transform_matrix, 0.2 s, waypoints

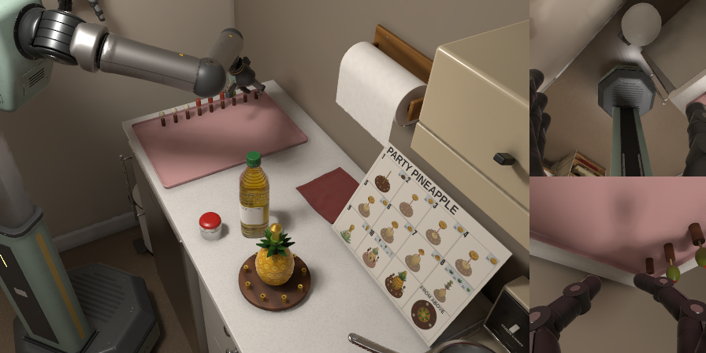R 616 -496 105, 48 -17 -86, 15 98 -11, 30, tips 0 -25 145, 23 101 130, 0 23 147, -23 103 129. L 570 125 308, 0 0 -100, 0 -100 0, 126, tips 0 76 145, 23 -74 147, 0 -74 147, -23 -74 147. Base. Camera -794 -1083 1113, 68 26 -68, 36 -93 0
right matrix: -0.863 0.150 0.483 0.616 0.076 0.983 -0.169 -0.496 -0.500 -0.109 -0.859 0.105; gripper: 0.030; thumb: 0.000 -0.025 0.145; index: 0.023 0.101 0.130; middle: 0.000 0.023 0.147; ring: -0.023 0.103 0.129
left matrix: 1.000 0.000 -0.001 0.570 0.000 -1.000 0.002 0.125 -0.001 -0.002 -1.000 0.308; gripper: 0.126; thumb: 0.000 0.076 0.145; index: 0.023 -0.074 0.147; middle: 0.000 -0.074 0.147; ring: -0.023 -0.074 0.147
base: 0.000 0.000 0.000

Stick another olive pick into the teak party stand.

right matrix: -0.939 0.045 0.341 0.652 0.023 0.997 -0.068 -0.465 -0.343 -0.056 -0.938 0.118; index: 0.023 0.103 0.129
left matrix: 1.000 0.000 -0.002 0.570 0.000 -1.000 0.002 0.125 -0.002 -0.002 -1.000 0.308
